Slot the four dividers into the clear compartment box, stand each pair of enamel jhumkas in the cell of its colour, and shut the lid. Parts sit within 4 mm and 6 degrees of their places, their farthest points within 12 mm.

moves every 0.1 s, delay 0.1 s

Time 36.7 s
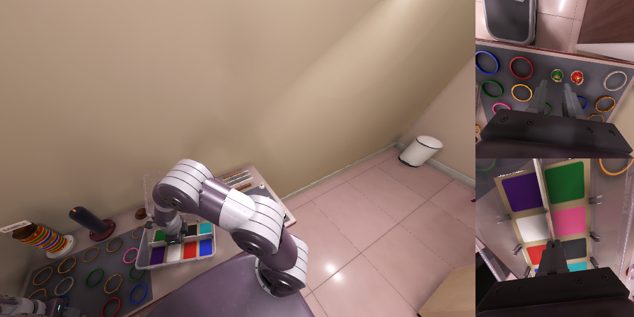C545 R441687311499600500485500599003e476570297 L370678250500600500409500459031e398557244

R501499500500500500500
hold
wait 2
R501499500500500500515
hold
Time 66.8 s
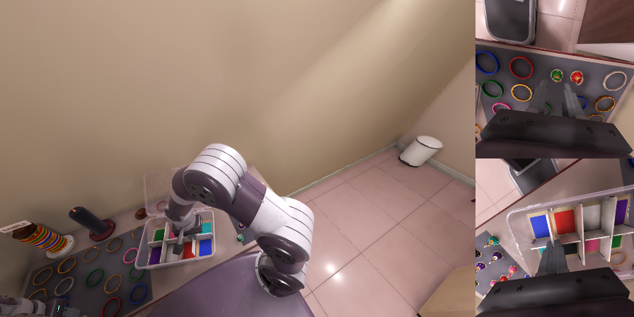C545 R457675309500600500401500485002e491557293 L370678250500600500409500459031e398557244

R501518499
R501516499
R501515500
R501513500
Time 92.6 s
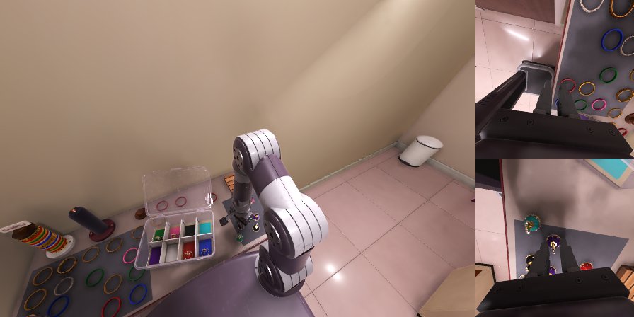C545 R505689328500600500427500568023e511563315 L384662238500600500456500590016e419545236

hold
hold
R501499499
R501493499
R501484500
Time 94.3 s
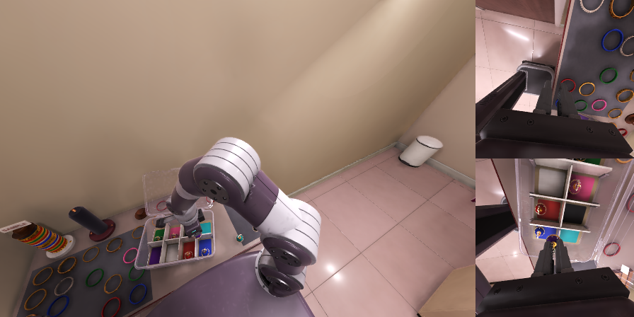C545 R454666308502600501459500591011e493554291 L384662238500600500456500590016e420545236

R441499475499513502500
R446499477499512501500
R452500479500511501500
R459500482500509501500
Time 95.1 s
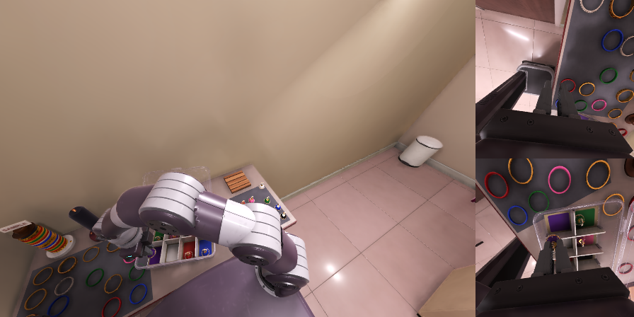C545 R419666294502600500485500599011e473566285 L384662238500600500456500590016e420545236

hold
R500500499
hold
hold
R501499500
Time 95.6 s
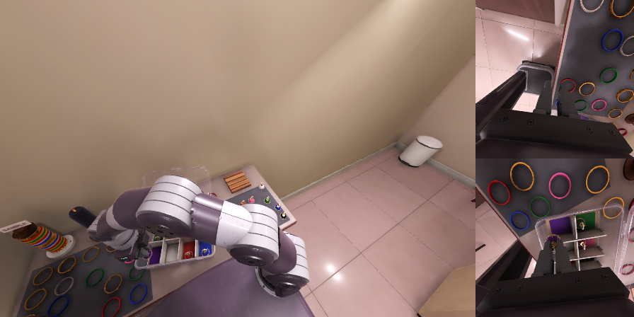C545 R417666293501600500486500599011e472567284 L384662238501600500456500590016e420545236

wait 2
R501506500
R501515500500500501500
R500525500
R500531500
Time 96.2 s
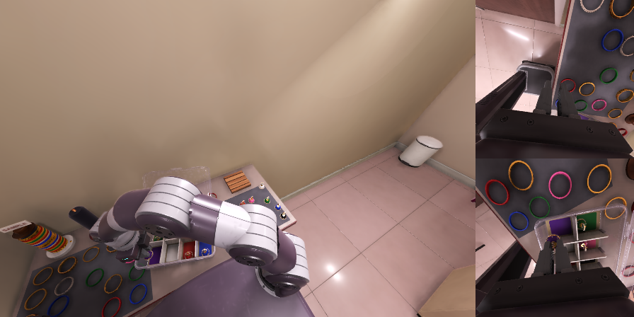C545 R417671293501600500486500599011e470570285 L384662238501600500456500590016e420545236

R500531500500500501500
R501528500
R501522500
R501516499
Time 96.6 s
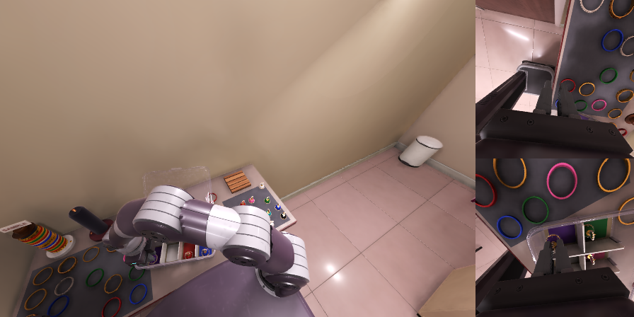C545 R417684293501600500486500599011e466578285 L384662238501600500456500590016e420545236

R501510499
R501505500
hold
R501500500500500500510
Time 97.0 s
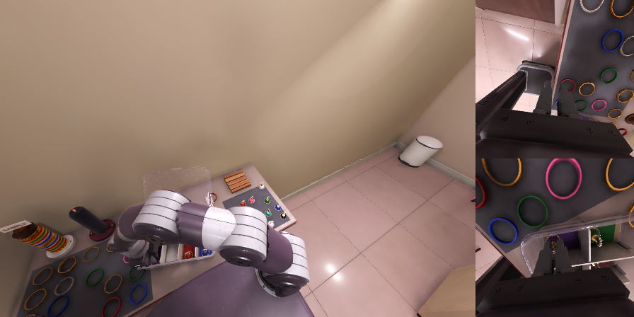C545 R417689293500600500486500599011e465580286 L384662238501600500456500590016e420545236

R501500500500500500505
hold
hold
R501498500
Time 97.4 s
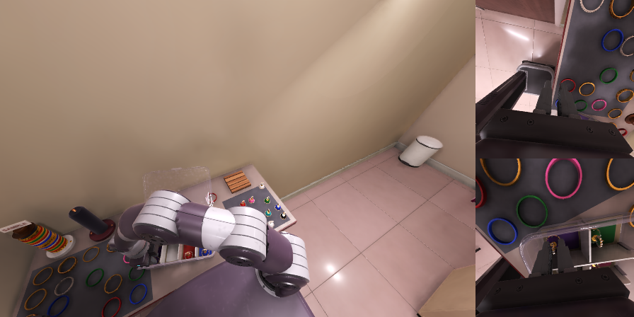C545 R417689293500600500486500599016e464580286 L384662238501600500456500590016e420545236

R502491500
R502483500500499500500
R505472502500497500500
R510464506500494500500
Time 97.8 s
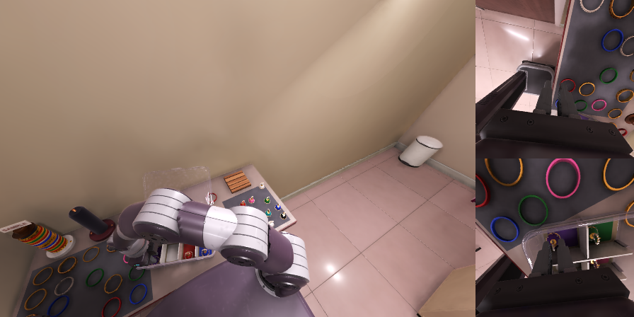C545 R418684293500600500485500599016e467575285 L384662238501600500456500590016e420545236

R522468514500486500500
R533479523500479500500
R541489529500473500500
R546496531500470499500
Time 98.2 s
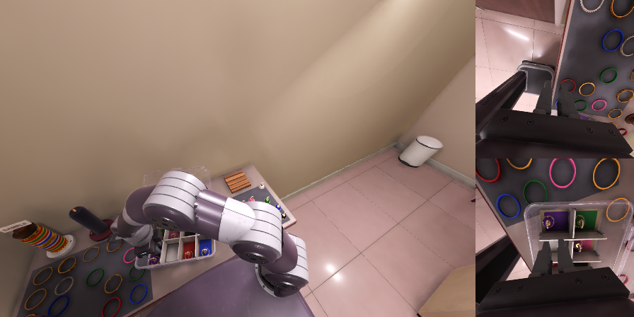C545 R428672301499600500461500592016e478564290 L384662238501600500456500590016e420545236

R548500533501468499500
R548500533501468499500
R548500533501468499500
R548500533501468499514
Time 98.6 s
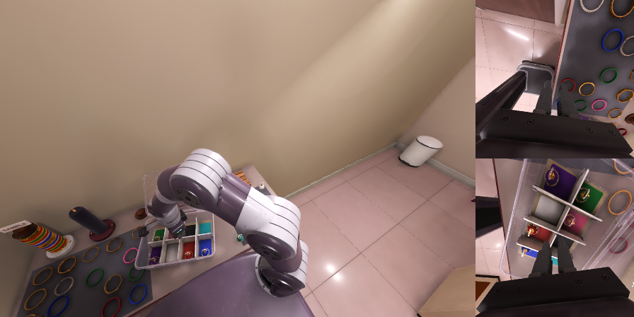C545 R448672315499600500423500564016e489558297 L384662238501600500456500590016e420545236

R549500533501468499500
R547500533501469499500
R548500533501468499500
R549500533501468499500
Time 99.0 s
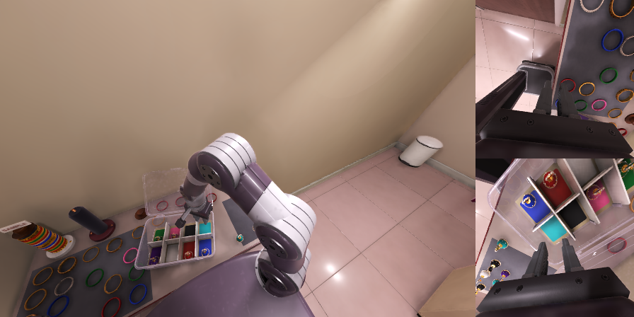C545 R468672329499600500402499521030e500556304 L384662238501600500456500590016e419545236

R548500533501469499500
R547500533501469499500
R546500532501469499500
R545500531501470499500
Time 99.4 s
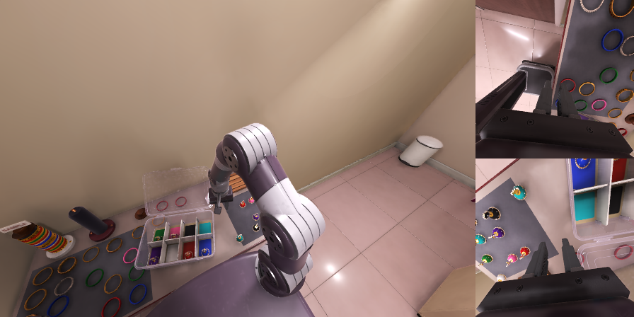C545 R489672343498600499404498473030e510555311 L384662238501600500456500590016e419545236

R540502527502474499500
R534506523502478499500
R525511517501484499500
R518515512501489499500
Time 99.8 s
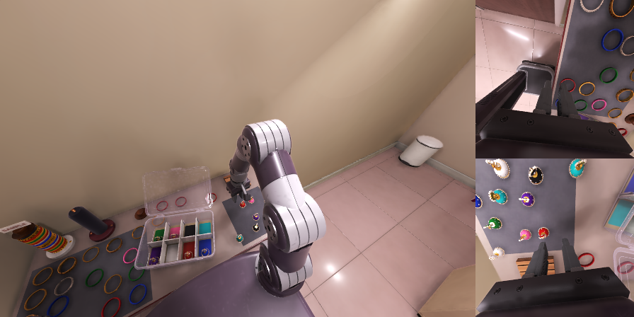C545 R504674354498600500419498441030e517558318 L384662238501600500456500590016e419545236

R510514507501494499500
R504510502
R501505500500499499500
hold
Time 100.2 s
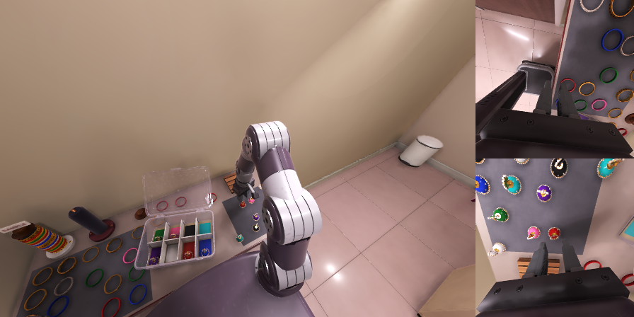C545 R508679356499600500424499435030e517561321 L384662238500600500456500590016e419545235

hold
hold
R501500499
hold
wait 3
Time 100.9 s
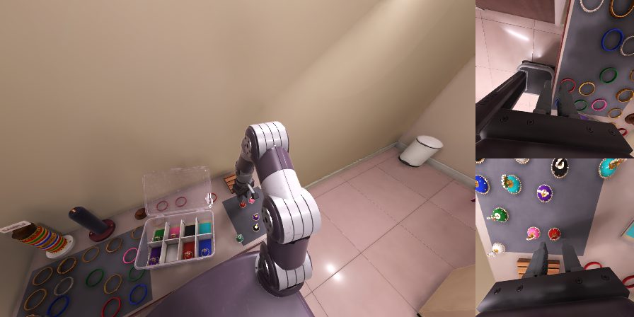C545 R508679356499600500425499434030e517561321 L384662238500600500456500590016e419545236

hold
R500499499
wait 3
R501504500
R501509499
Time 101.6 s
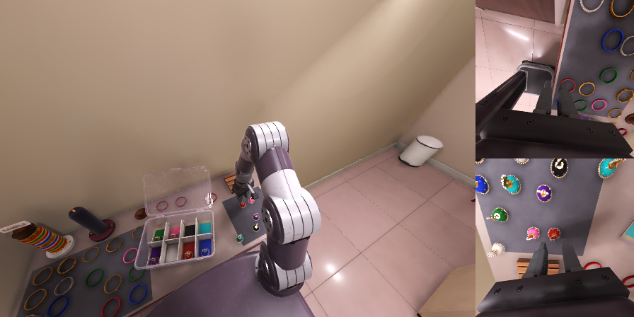C545 R508680356499600500425499434030e517562322 L384662238500600500456500590016e419545236

R501514499500500499500
R501517499
R501515499
R500511500
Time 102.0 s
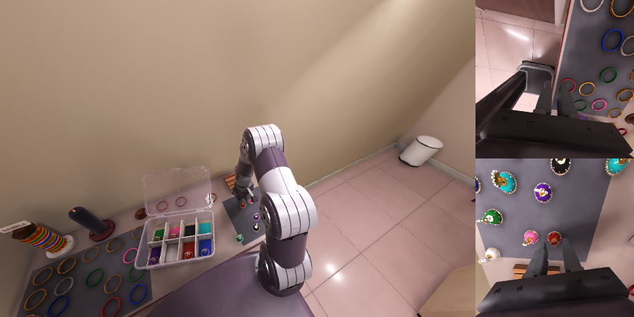C545 R508687355500600500425500434030e516566326 L384662238501600500456500590016e419545235

R500507500
R501504499
hold
R501500499501499500470
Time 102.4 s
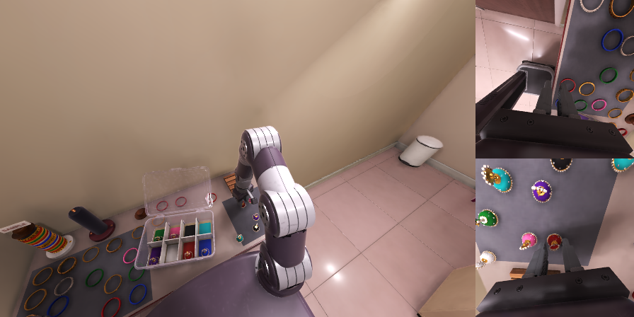C545 R508689356500600500425500434030e516568327 L384662238500600500456500590016e419545236

hold
R500499500500500500500
hold
R501498499
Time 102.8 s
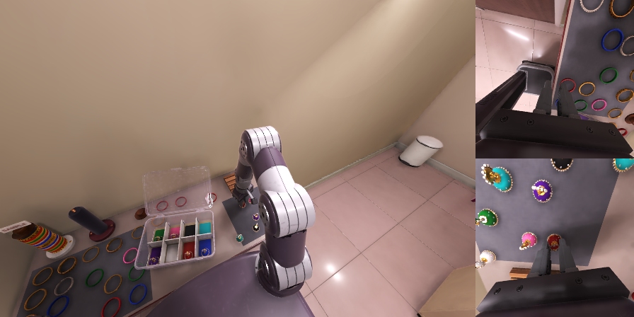C545 R508689356500600500425500434020e515568327 L384662238501600500456500590016e419545236

R501492499
R500483499
R496469495500502500500
R489459489500504500500
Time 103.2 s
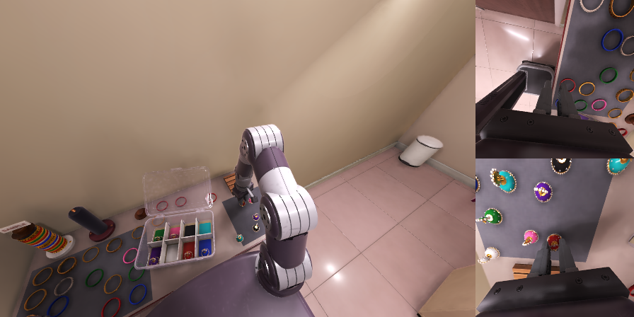C545 R507682355500600501424500435020e516562322 L384662238500600500456500590016e419545235

R476460478499507500500
R463467468499510500500
R455478461499512500500
R450488458499513501500
